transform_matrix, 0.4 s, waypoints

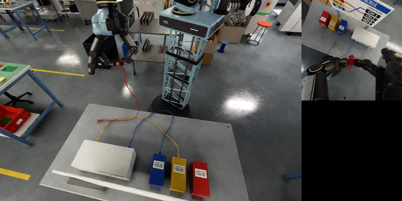R 705 80 1422, 21 19 -96, 75 -66 4, 10, tips 0 -19 158, 30 94 177, 0 14 160, -30 94 176. Base. Camera 947 441 1712, -48 -40 -78, -62 78 -2
matrix: 0.621 0.754 0.214 0.705 0.731 -0.656 0.189 0.080 0.283 0.038 -0.958 1.422; gripper: 0.010; thumb: 0.000 -0.019 0.158; index: 0.030 0.094 0.177; middle: 0.000 0.014 0.160; ring: -0.030 0.094 0.176
base: 0.000 0.000 0.000

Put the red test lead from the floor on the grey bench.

matrix: 0.395 0.917 0.055 0.656 0.889 -0.397 0.227 0.161 0.230 -0.041 -0.972 1.337; gripper: 0.000; thumb: 0.000 -0.016 0.156; index: 0.030 0.095 0.176; middle: 0.000 0.007 0.156; ring: -0.030 0.095 0.176
